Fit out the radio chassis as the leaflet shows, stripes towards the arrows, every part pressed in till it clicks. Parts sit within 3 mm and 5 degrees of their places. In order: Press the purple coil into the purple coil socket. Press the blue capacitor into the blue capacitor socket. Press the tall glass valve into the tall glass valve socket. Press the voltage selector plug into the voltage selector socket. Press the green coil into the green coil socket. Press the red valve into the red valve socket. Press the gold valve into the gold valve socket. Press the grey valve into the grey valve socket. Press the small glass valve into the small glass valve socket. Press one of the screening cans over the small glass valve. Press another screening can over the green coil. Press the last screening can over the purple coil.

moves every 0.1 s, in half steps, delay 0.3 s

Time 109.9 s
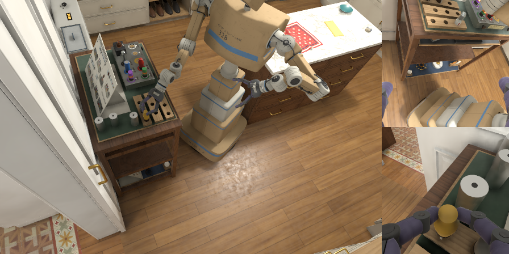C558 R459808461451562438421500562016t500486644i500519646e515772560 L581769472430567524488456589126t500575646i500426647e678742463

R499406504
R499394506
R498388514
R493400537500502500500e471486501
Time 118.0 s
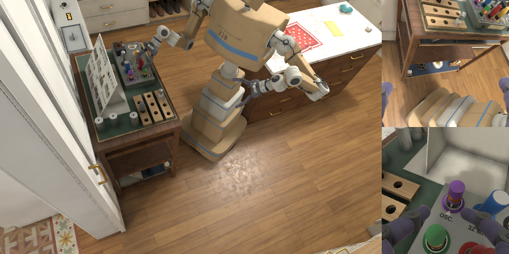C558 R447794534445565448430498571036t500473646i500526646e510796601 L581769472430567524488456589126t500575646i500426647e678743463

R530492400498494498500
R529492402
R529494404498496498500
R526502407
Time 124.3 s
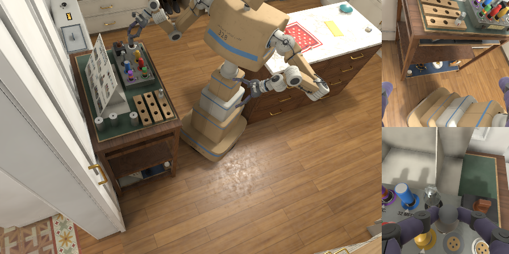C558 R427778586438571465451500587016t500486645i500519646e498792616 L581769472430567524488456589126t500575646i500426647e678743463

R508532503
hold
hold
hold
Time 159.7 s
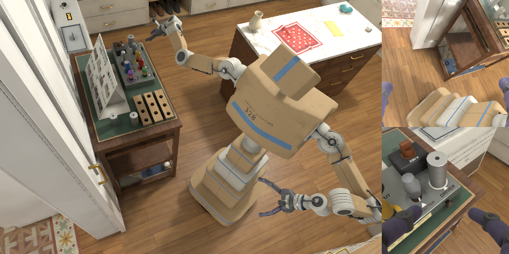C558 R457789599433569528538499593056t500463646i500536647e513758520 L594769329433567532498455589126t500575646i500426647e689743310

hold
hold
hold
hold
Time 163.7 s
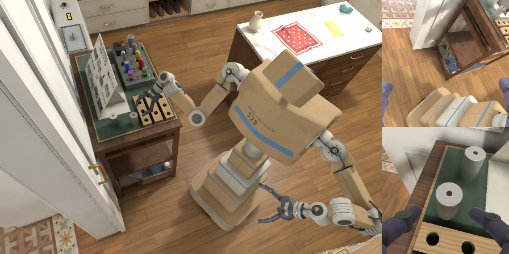C558 R452804463440568459443500582058t500463646i500537647e532786444 L593769324434567533500456590126t500575646i500426647e688742302

R479518492
R470528485
R467530482
R472526485
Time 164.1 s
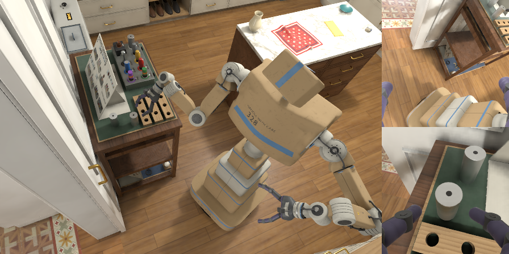C558 R450805462440568459443500582058t500463646i500537647e531785443 L593769324434567533500456590126t500575646i500426647e688742302

R481518491t500505500i500495500
R491508494
R496502497t500506500i500495500
Rt500506500i500495500
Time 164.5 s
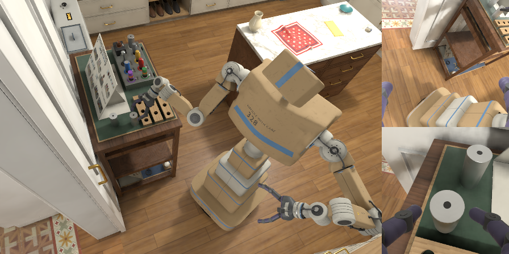C558 R443812459440568458443500582058t500463646i500537647e528782440 L592769324434567533500456590126t500575646i500426647e688742302

Rt500506500i500495500
R502498502t500506500i500495500
Rt500507498i500491498
Rt500520492i500470489
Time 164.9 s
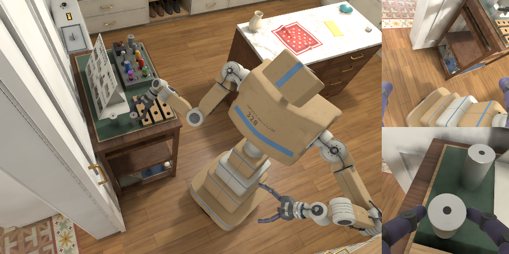C558 R442813458440568459443500582044t500471647i500531647e528781440 L593769324434567533500456590126t500575646i500426647e688742302

Rt500532485i500454476
Rt500535483i500449471
Ri500449471
hold
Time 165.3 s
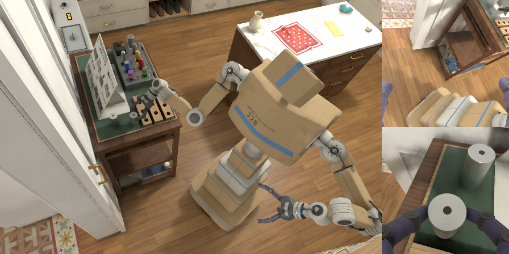C558 R443813458440568459443500582038t500474646i500529646e528781440 L593769324434567533500456590126t500575646i500426647e688742302

hold
R499498504
hold
R501498504
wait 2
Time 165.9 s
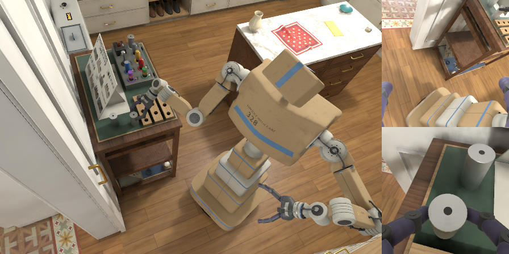C558 R442813458440568459443500582037t500475645i500529646e528781440 L593769324434567533500456590126t500575646i500426647e688742302

hold
R500478502
R501454504
R503428509500502500500
R503406517498504500500
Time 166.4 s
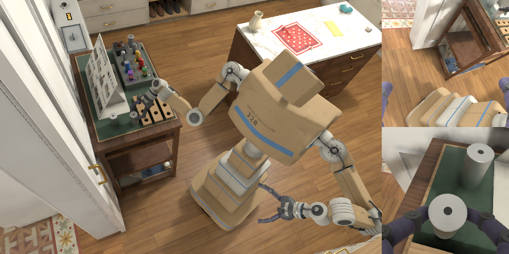C558 R442812458440568459443500582037t500475645i500529646e528782440 L593769324434567533500456590126t500575646i500426647e688742302

R504402533498508500500
R507408552498514500500
R509426575500522502500
R510446591500526502500
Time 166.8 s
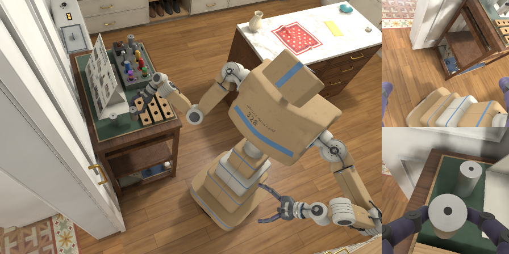C558 R443796461439569461446500584037t500475645i500529646e526785450 L593769324434567533500456590126t500575646i500426647e688742302

R510464603500530500500
R512482606500532500500
R513492610500534500500
R511496610500532500500
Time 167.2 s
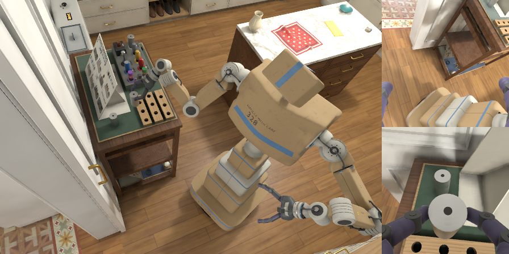C558 R444782477433568471460500592037t500475645i500529646e522785463 L593769324434567533500456590126t500575646i500426647e688742302

R511498610500532500500
R513498610500534500500
R514498608502534500500
R512498608502534500500
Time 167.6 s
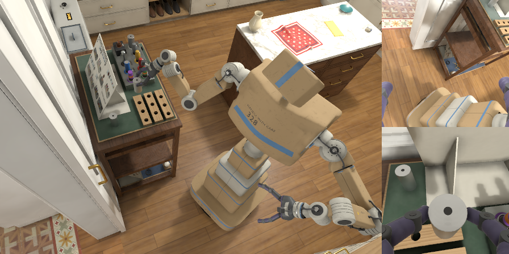C558 R447781501428568488483500599037t500475645i500529646e521786473 L592769324434567533500456590126t500575646i500426647e688743301

R512498606502532498500
R511496597502530498500
R509498577502524500500
R507498554500518500500
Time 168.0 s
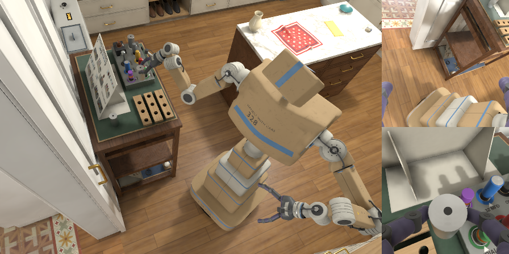C558 R449781521427568503505500600037t500475645i500529646e521785481 L592769324434567533500456590126t500575646i500426647e688743301

R505498527500510500500
hold
hold
hold
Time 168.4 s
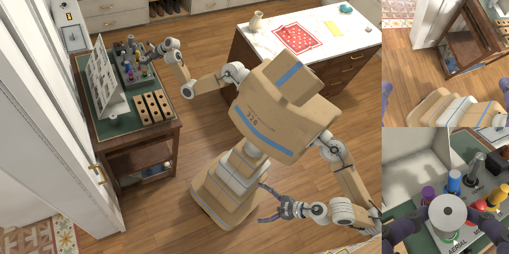C558 R451781539430569517523500597037t500475645i500529646e521783489 L592769324434567533500456590126t500575646i500426647e688743301

hold
hold
hold
R504496499
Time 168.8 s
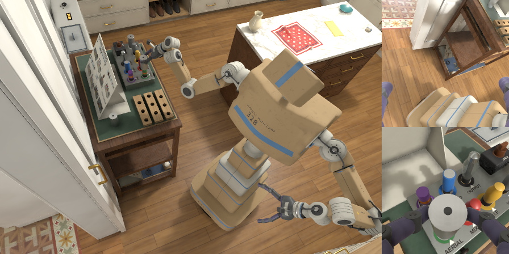C558 R451782539430569517524499597037t500475645i500529646e521783489 L592769324434567533500456590126t500575646i500426647e688743301

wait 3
R500504502
R499514504
R499530504
R502542502
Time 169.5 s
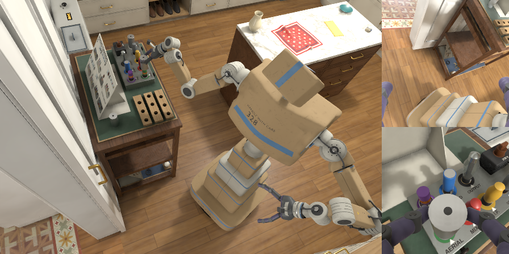C558 R451782539430569517523499597037t500475645i500529646e522783488 L592769324434567533500456590126t500575646i500426647e688743301

R502548500
R502546498502500500500
R501538492508500499500
R500530488513500496500
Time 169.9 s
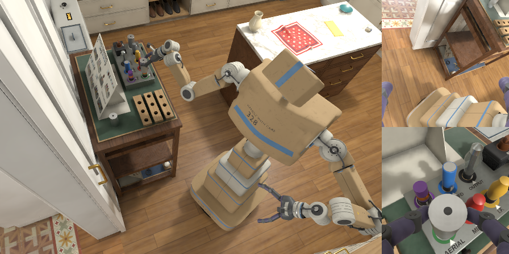C558 R450789540429569517523500597037t500475645i500529646e521784484 L592769324434567533500456590126t500575646i500426647e688743301

R499524492
R502518498504502499500
R505510507
R504504511500500500500
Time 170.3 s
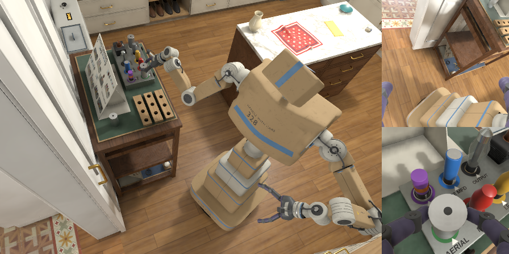C558 R450798538431569521523493597037t500475645i500529646e523787477 L592769324434567533500456590126t500575646i500426647e688743301

R503500515493500503500
R505500515487500504500
R505502507
R502506500
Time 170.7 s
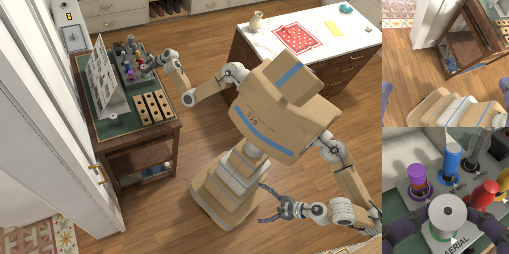C558 R450800539430569520523495597037t500475645i500529646e522786475 L592769324434567533500456590126t500575646i500426647e688743301

R500506498
hold
R500506500
hold
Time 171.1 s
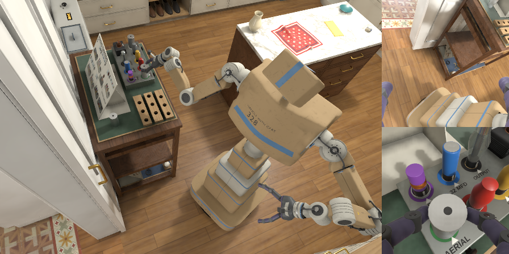C558 R451800540429568518523499597037t500475645i500529646e520784475 L593769324434567533500456590126t500575646i500426647e688742301

hold
R500510502
R500514502
R500518500
R500520502
R500522502
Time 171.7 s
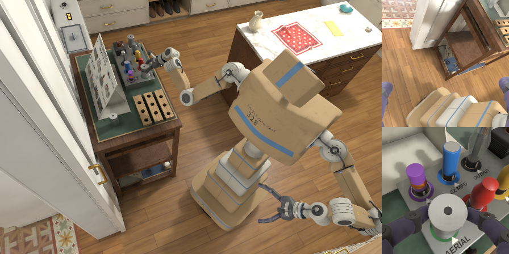C558 R451800540429568518523498597037t500475645i500529646e520784474 L593769324434567533500456590126t500575646i500426647e688743301

R500522502
hold
R500518502t500534483i500450473
hold
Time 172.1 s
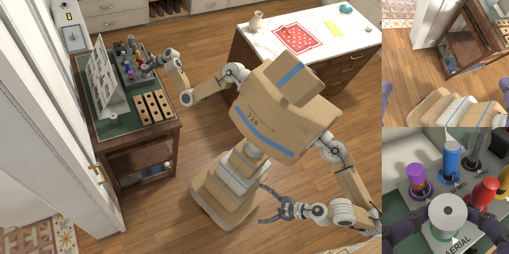C558 R451801539429568519524498597037t500475645i500529646e520784473 L593769323434567534500456590126t500575646i500426647e687743301

hold
R500508502
R500500502
R500496502
R500492502
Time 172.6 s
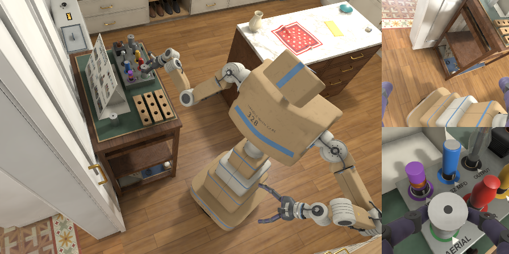C558 R451801539429568519524498597037t500475645i500529646e520784474 L593769324434567533500456590126t500575646i500426647e687743301

hold
hold
R502496502t500527489i500460482
R502498502t500509497i500485496
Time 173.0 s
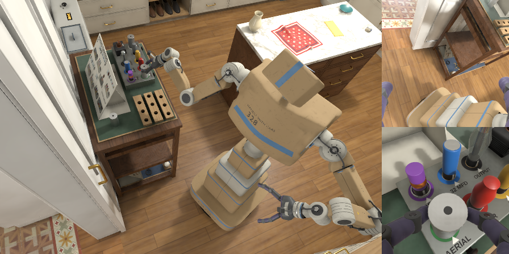C558 R451801539430569518524499597037t500475645i500529646e520785475 L592769324434567533500456590126t500575646i500426647e688743301

Rt500499500i500501500
Rt500497500i500503500
Rt500496500i500504500
Rt500491500i500507500
Ri500505500
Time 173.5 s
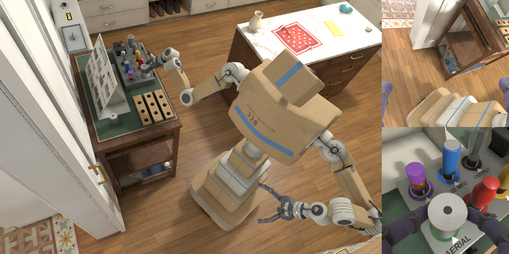C558 R451801540430569518524499597042t500472645i500531646e520785475 L592769324434567533500456590126t500575646i500426647e688743301

R502498500t500495501i500502501
R502486498
R501466496i500499500
R494456479500492500500t500498500i500501500
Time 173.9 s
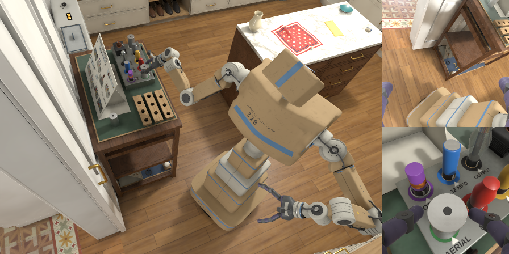C558 R450801540430569518523499597056t500464646i500537646e520785475 L592769324434567533500456590126t500575646i500426647e688743301

R485458449498482500500
R475470424498476500500t500499500
R471484412500472502500
R468494403500468502500
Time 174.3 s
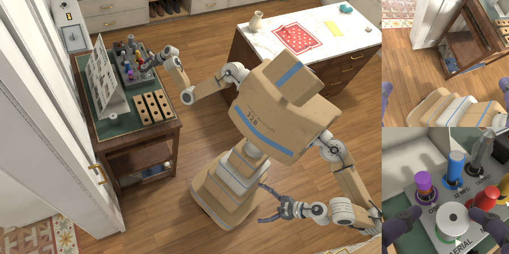C558 R448794534429569514518499598058t500462646i500537647e521785478 L592769324434567533500456590126t500575646i500426647e688743301

R468498403498468502500
R468498403498468500500
R468496405498468500500
R468496407500470502500
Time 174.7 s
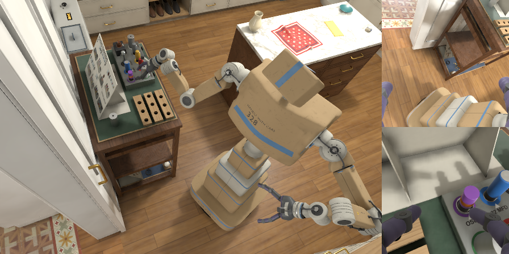C558 R441792514427569498496499600059t500462646i500537647e520784470 L592769324434567533500456590126t500575646i500426647e688743301

R466496405500470502500
R466498403498468502500
R468498403498468500500
R468498405498470500500
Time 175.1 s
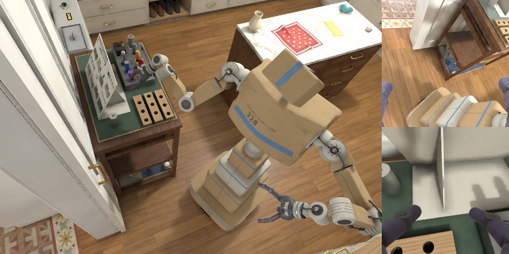C558 R434792493430569482475499597059t500462646i500537647e517781462 L592769324434567533500456590126t500575646i500426647e688742301

R466496405500470502500
R472510416500472502500
R478536431500476502500
R487550459498486500500
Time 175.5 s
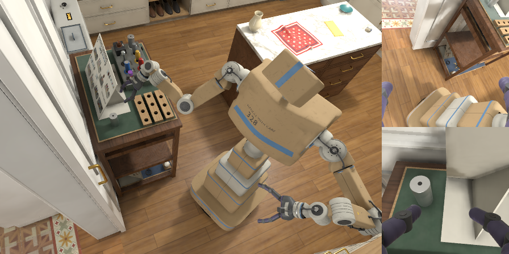C558 R426792472435569466454500589059t500462646i500537647e514775455 L592769324434567533500456590126t500575646i500426647e688742302

R495550481
R500536498
hold
hold
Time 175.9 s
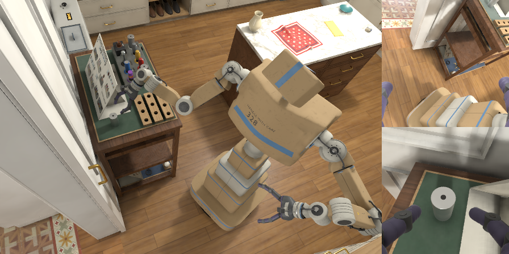C558 R422800462440569458443500582059t500462646i500537647e513773451 L592769324434567533500456590126t500575646i500426647e688742302

hold
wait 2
R502498502
hold
hold
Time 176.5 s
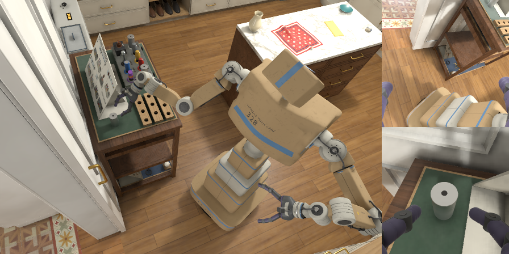C558 R422804462440568459444500583059t500462646i500537647e514773450 L592769324434567533500456590126t500575646i500426647e688742302

R502496502
hold
R500498500
R493508493
R484520485
R476528477
R472530477
R475524481
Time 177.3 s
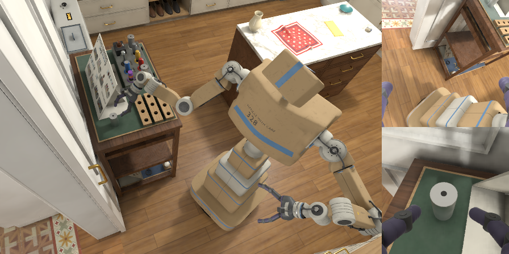C558 R421806461440568459444500583059t500462646i500537647e513772450 L592769324434567533500456590126t500575646i500426647e688742302

R484516487t500505500i500495500
R493508493
R498502498t500505500i500495500
Rt500505500i500495500
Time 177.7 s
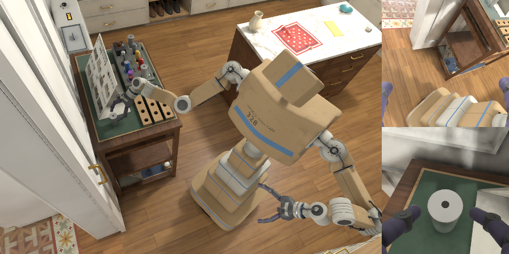C558 R415812456440569458443501582058t500462646i500537647e511770451 L592769324434567533500456590126t500575646i500426647e688742302

Rt500505500i500495500
Rt500505500i500494500
Rt500501500i500498500
Rt500514496i500480494
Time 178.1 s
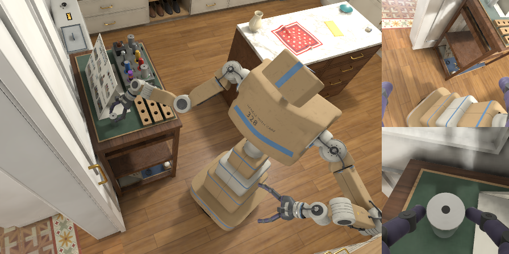C558 R414813455440568459444500583045t500469646i500531647e511770451 L592769324434567533500456590126t500575646i500426647e688742302

Rt500527489i500462483
Rt500536482i500450471
Rt500535483i500451472
R502494500t500535484i500450472
R504478501500502502500t500534484i500450471
